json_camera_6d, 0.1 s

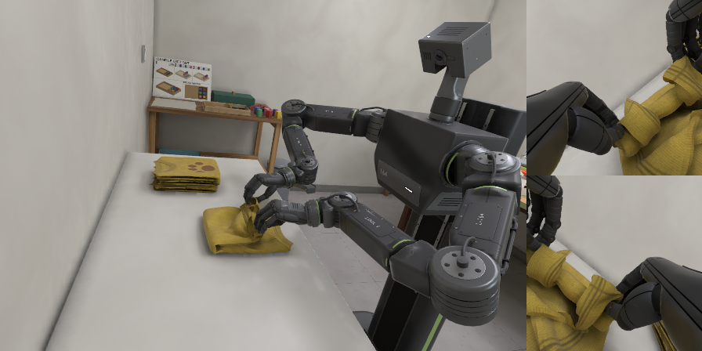R -32 77 895, -61 79 -4, -64 -52 -56, 0, tips 13 40 101, 14 51 105, 3 48 105, -10 44 102, -23 45 92. L -4 125 788, -70 63 33, 71 63 32, 0, tips 14 -40 101, 13 -51 106, 4 -48 105, -11 -43 102, -24 -44 92. Base. Camera 472, 15 -92 -37
{"right": {"position": [-0.032, 0.077, 0.895], "rotation": [0.464, 0.315, -0.828, -0.645, -0.521, -0.560], "gripper": 0.000, "thumb": [0.013, 0.040, 0.101], "index": [0.014, 0.051, 0.105], "middle": [0.003, 0.048, 0.105], "ring": [-0.010, 0.044, 0.102], "little": [-0.023, 0.045, 0.092]}, "left": {"position": [-0.004, 0.125, 0.788], "rotation": [0.008, -0.455, 0.890, 0.709, 0.630, 0.316], "gripper": 0.000, "thumb": [0.014, -0.040, 0.101], "index": [0.013, -0.051, 0.106], "middle": [0.004, -0.048, 0.105], "ring": [-0.011, -0.043, 0.102], "little": [-0.024, -0.044, 0.092]}, "base": [0.000, 0.000, 0.000]}

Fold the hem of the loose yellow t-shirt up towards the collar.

{"right": {"position": [-0.031, 0.078, 0.897], "rotation": [0.464, 0.315, -0.828, -0.645, -0.521, -0.559], "gripper": 0.000, "thumb": [0.017, 0.060, 0.089], "index": [0.016, 0.033, 0.098], "middle": [0.004, 0.040, 0.101], "ring": [-0.010, 0.044, 0.102], "little": [-0.023, 0.046, 0.092]}, "left": {"position": [-0.004, 0.126, 0.788], "rotation": [0.007, -0.455, 0.890, 0.709, 0.630, 0.316], "gripper": 0.000, "thumb": [0.016, -0.060, 0.089], "index": [0.017, -0.031, 0.097], "middle": [0.004, -0.039, 0.101], "ring": [-0.011, -0.044, 0.102], "little": [-0.024, -0.044, 0.092]}, "base": [0.000, 0.000, 0.000]}
